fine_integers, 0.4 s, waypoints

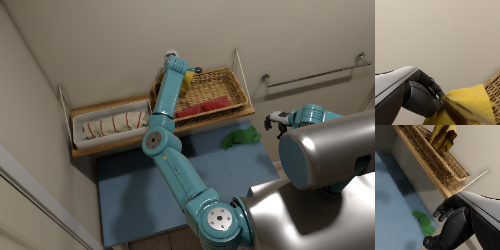R 417 -153 433, 0 0 -100, 95 33 0, 44, tips 15 17 124, 21 76 125, 4 77 125. L 725 189 607, 34 0 -94, -94 2 -34, 0, tips 16 -42 122, 22 -57 124, 3 -56 124. Base. Camera -164 346 1386, 60 -14 -79, -27 -96 -3
41734,-15341,43258,18223,25570,74,4401,1486,1748,12393,2135,7637,12541,385,7660,12540,72510,18920,60740,-20176,20514,-3566,0,1599,-4222,12234,2156,-5670,12444,315,-5560,12385,0,0,0

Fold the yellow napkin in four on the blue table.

41729,-15341,43260,18224,25569,73,4408,1498,1727,12394,2132,7652,12541,388,7669,12536,72618,19599,59625,-20227,20565,-3484,0,1957,-7216,10529,1949,-3496,11398,452,-4642,11897,-7,0,0
